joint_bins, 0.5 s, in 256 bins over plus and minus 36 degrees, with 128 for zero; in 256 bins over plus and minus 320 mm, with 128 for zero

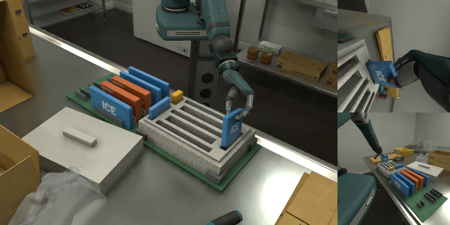R joints -100 51 86 -18 -52, -59 739 167, 37 60 -71, -75 64 15, 12, tips 16 34 124, 21 61 125, 5 61 125. Torso joints 732. Base. Camera 203 1480 745, -7 -80 -60, -100 7 2

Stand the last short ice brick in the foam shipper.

129 153 75 198 133 1 128 128 128 128 128 128 128 128 128 128 128 128 128
